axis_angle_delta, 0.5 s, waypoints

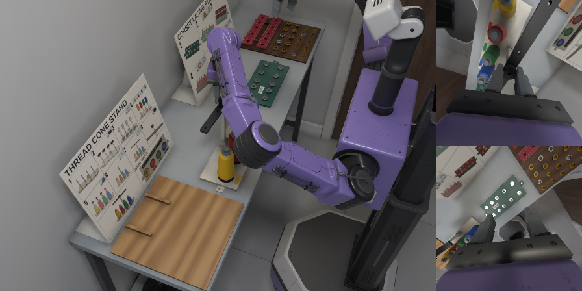R 445 -360 310, 15 -9 -99, -49 -87 0, 64. L 497 63 227, 0 0 -100, 97 23 0, 27. Base. Camera 123 988 1131, 26 -61 -75, -92 -39 0

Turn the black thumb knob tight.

right position: 0.0 0.0 0.0
left position: 0.0 0.0 0.0; rotation: 0.00 0.00 -1.00 74.0; gripper: 2.4
base: 0.0 0.0 0.0
